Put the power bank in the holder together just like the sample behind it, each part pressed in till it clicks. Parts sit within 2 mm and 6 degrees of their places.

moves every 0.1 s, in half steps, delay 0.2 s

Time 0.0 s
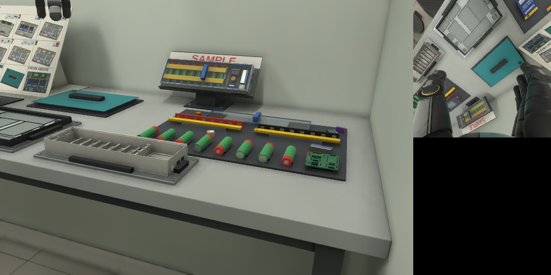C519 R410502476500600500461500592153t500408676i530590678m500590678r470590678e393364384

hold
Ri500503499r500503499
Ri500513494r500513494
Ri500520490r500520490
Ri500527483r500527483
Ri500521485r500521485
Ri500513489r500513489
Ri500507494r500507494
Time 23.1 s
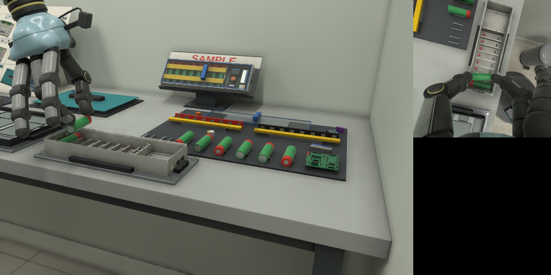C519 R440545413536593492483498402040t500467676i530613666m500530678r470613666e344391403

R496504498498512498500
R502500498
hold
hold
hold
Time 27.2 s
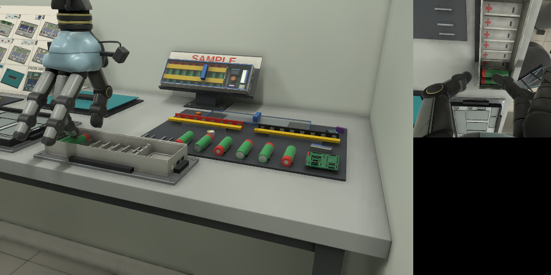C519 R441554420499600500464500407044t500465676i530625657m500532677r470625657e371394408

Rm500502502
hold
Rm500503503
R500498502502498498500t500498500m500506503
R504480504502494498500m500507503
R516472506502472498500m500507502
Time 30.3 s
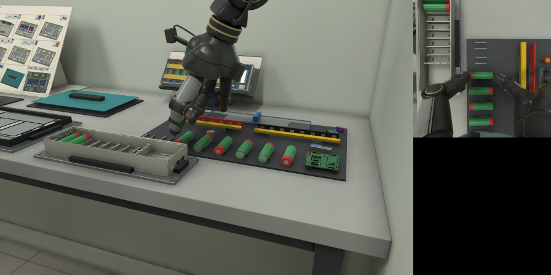C519 R492552424463592515538500593049t500463676i530625657m500535678r470625657e443411371

hold
hold
R496514500
R492524498502500500500
R494522498
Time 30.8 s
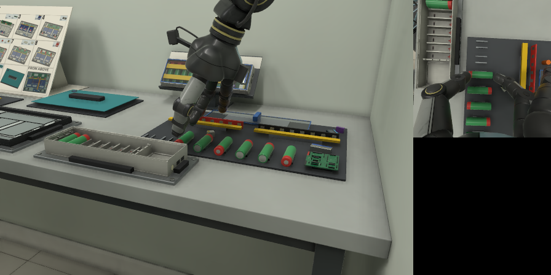C519 R492552424463592514536500593049t500463676i530625657m500535678r470625657e443412371

hold
R500500500500500500500
Rt500499500
hold
Rt500503500m500496500
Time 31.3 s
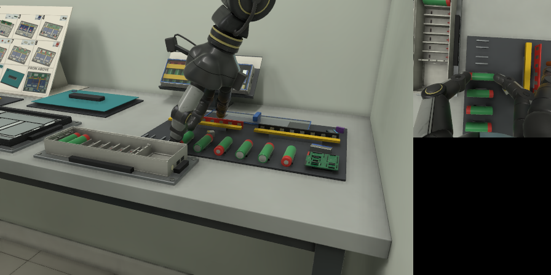C519 R491556424462591515536499593049t500463676i530625657m500535678r470625657e445413371

Rt500505500m500494500
hold
Rt500505500m500494500
Rt500505500m500494500
Rt500505500m500499499
Rt500501500m500497499
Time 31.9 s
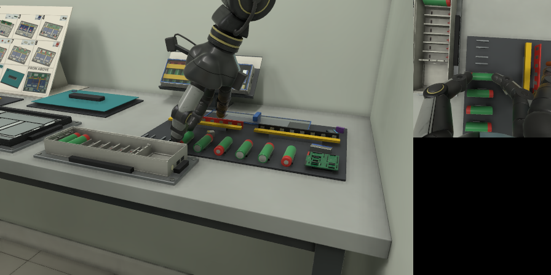C519 R491556424462591515535500593041t500467676i530625657m500531679r470625657e444413371

Rt500502499i500496503m500494498r500496503
Ri500494505r500494505
Ri500493506r500492506
Ri500494505r500494505
Ri500495504r500495504
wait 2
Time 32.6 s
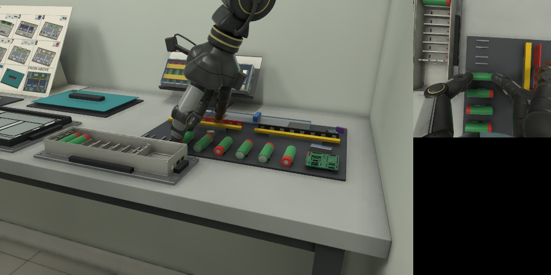C519 R491556424462591515535500594040t500468676i530617663m500531678r470617663e444413371

R498494500i500498501r500498501
R498486500500502500500
R492474498498514498500
R482470494498530496500
R464472489494558490500
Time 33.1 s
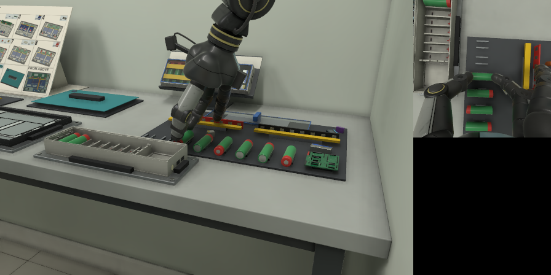C519 R491555424462591515536500593040t500468676i530613666m500531678r470613666e444412371

R450480485492584486500
R442484485488598486500
R442484485486598488500
R448486485486590492500
R450488487488582496500
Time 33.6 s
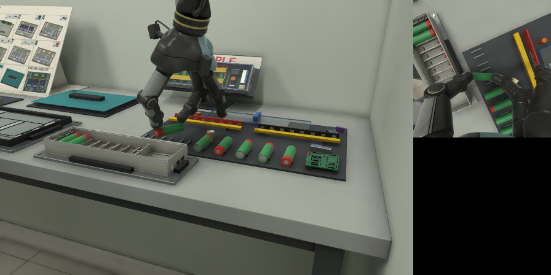C519 R482549422481595525579500561040t500468676i530613666m500530678r470613666e428397369

R456492489490578498500
R456494493492576498500e425476533
R456494493494574500500e427480533
R458494491496570500500
R464496491500566498500
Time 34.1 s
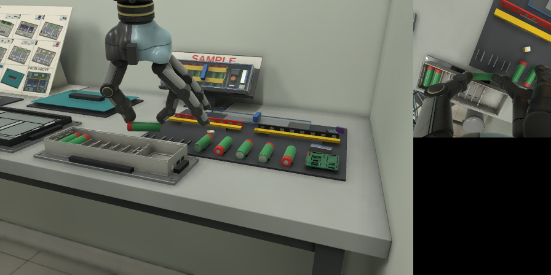C519 R471547418502598522600500492040t500468676i530613666m500530678r470613666e407386374

R464498491500562498500
R464498493502560498500
R468498495502554496500
R472498495502550496500
R474500494502546496500
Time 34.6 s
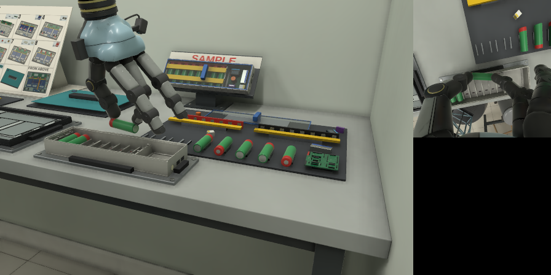C519 R462546416514598517579499438040t500468676i530613666m500530678r470613666e392383379

R474500494502546494500e452498523
R474500494502544494500e452498523
R476500494502542492500e450502525
R478502494500540492500e447506533
R476502496500540492500e443510539
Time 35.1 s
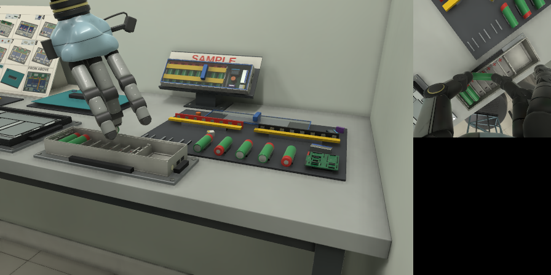C519 R455546414524596511547499412040t500468676i530613666m500530678r470613666e380382384

R476502496502540492500
R478502496500540492500e433518549
R478500496500538494500e429524551
R480500496498538494500e427528553
R480502496498538492500e427530551
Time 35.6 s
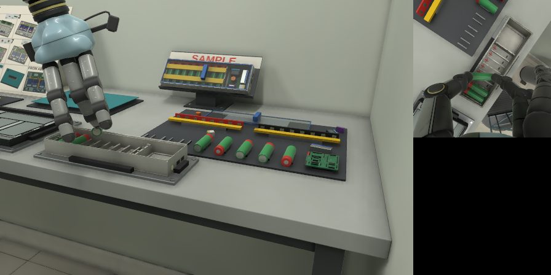C519 R449546413533595503513498401040t500468676i530613666m500530678r470613666e366384392

R480502496498536492500e431532549
R478504496498538492500e425540555
R478510496498540492500e419556568
R480514496496536492500e427558565
R490510498498522496500e457538541
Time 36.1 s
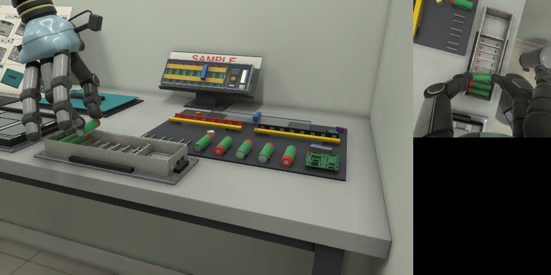C519 R444546411537593490480498402040t500468676i530613666m500530678r470613666e349391404

Re484514514
R502500498500500500500
hold
R498500500
hold
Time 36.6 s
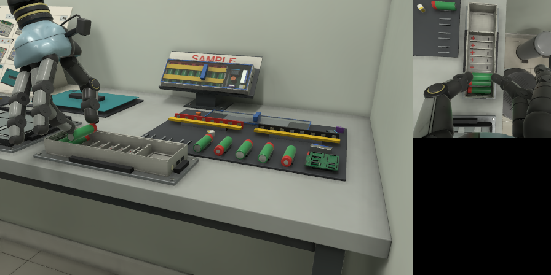C519 R442548411537591483464497407040t500468676i530613666m500530678r470613666e339399413

hold
R502508500500500502500
R504516500
R506522500500498502500
R502520498
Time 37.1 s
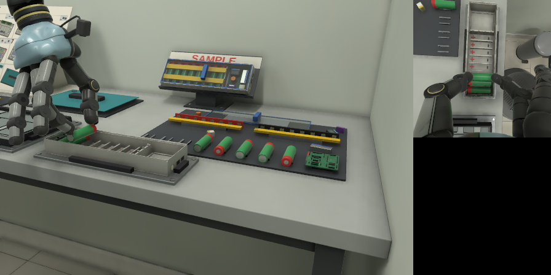C519 R442549411537591483464497407040t500468676i530613666m500530678r470613666e340399413

R500512498
hold
hold
hold
hold
Rt500501500i500503498m500496499r500503498
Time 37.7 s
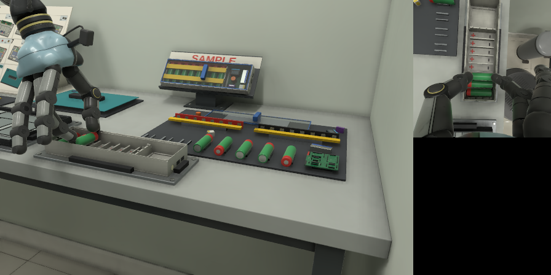C519 R442552411537591483465497406040t500468676i530613666m500530678r470613666e343400415

Rt500499500i500508494m500500499r500508494
Rt500497500i500510492m500502500r500510492
Ri500508493m500503500r500509493
Ri500505496
R502498500500500502500
R504492506504500508500
